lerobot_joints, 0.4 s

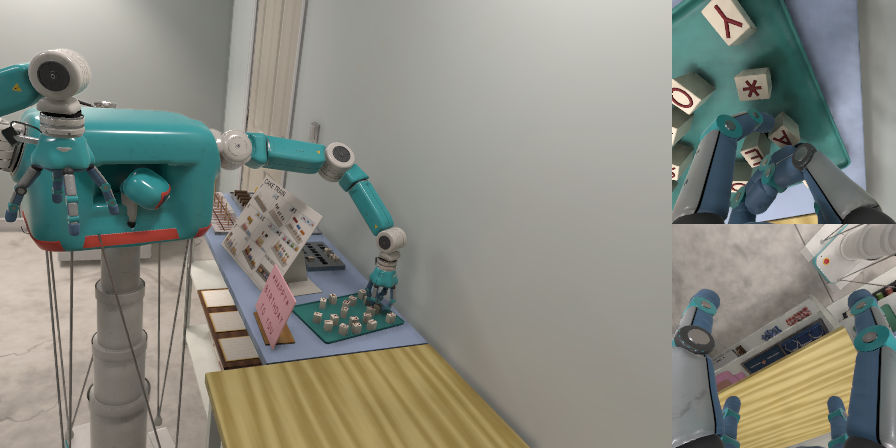R joints 91 52 -50 93 103 -116 -24, 442 -197 442, 0 0 -100, 0 100 0, 126, tips 0 -73 123, 72 0 123, 0 72 123, -72 0 123. L joints 29 88 -68 73 -76 51 94, 321 667 32, 0 0 -100, -29 96 0, 0, tips 0 -24 80, 20 0 123, 0 5 96, -20 0 123. Torso joints 538. Base. Camera 1288 -327 759, -73 59 -34, 58 80 15
{"right_j1.pos": 91.5, "right_j2.pos": 51.7, "right_j3.pos": -49.5, "right_j4.pos": 93.4, "right_j5.pos": 103.4, "right_j6.pos": -115.6, "right_j7.pos": -24.0, "right_grip.pos": 100, "right_thumb_x.pos": 0.0, "right_thumb_y.pos": -72.6, "right_thumb_z.pos": 123.2, "right_index_x.pos": 72.4, "right_index_y.pos": 0.0, "right_index_z.pos": 123.3, "right_middle_x.pos": 0.0, "right_middle_y.pos": 72.4, "right_middle_z.pos": 123.3, "right_ring_x.pos": -72.4, "right_ring_y.pos": 0.0, "right_ring_z.pos": 123.3, "left_j1.pos": 29.3, "left_j2.pos": 88.0, "left_j3.pos": -68.4, "left_j4.pos": 72.7, "left_j5.pos": -75.6, "left_j6.pos": 51.3, "left_j7.pos": 93.6, "left_grip.pos": 0, "left_thumb_x.pos": 0.0, "left_thumb_y.pos": -23.8, "left_thumb_z.pos": 79.6, "left_index_x.pos": 20.0, "left_index_y.pos": 0.0, "left_index_z.pos": 123.2, "left_middle_x.pos": 0.0, "left_middle_y.pos": 5.3, "left_middle_z.pos": 96.2, "left_ring_x.pos": -20.3, "left_ring_y.pos": 0.0, "left_ring_z.pos": 123.4, "t1.pos": 537.7, "forward.pos": 0.0, "left.pos": 0.0, "turn_left.pos": 0.0}

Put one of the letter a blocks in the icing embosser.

{"right_j1.pos": 91.5, "right_j2.pos": 51.7, "right_j3.pos": -49.5, "right_j4.pos": 93.4, "right_j5.pos": 103.4, "right_j6.pos": -115.6, "right_j7.pos": -24.0, "right_grip.pos": 100, "right_thumb_x.pos": 0.0, "right_thumb_y.pos": -72.5, "right_thumb_z.pos": 123.2, "right_index_x.pos": 72.3, "right_index_y.pos": 0.0, "right_index_z.pos": 123.3, "right_middle_x.pos": 0.0, "right_middle_y.pos": 72.3, "right_middle_z.pos": 123.3, "right_ring_x.pos": -72.3, "right_ring_y.pos": 0.0, "right_ring_z.pos": 123.3, "left_j1.pos": 29.2, "left_j2.pos": 87.6, "left_j3.pos": -68.4, "left_j4.pos": 72.3, "left_j5.pos": -75.6, "left_j6.pos": 51.2, "left_j7.pos": 93.5, "left_grip.pos": 0, "left_thumb_x.pos": 0.0, "left_thumb_y.pos": -23.5, "left_thumb_z.pos": 84.3, "left_index_x.pos": 13.0, "left_index_y.pos": 0.0, "left_index_z.pos": 123.1, "left_middle_x.pos": 0.0, "left_middle_y.pos": 12.0, "left_middle_z.pos": 85.3, "left_ring_x.pos": -13.3, "left_ring_y.pos": 0.0, "left_ring_z.pos": 123.4, "t1.pos": 537.8, "forward.pos": -0.1, "left.pos": 0.0, "turn_left.pos": 0.0}
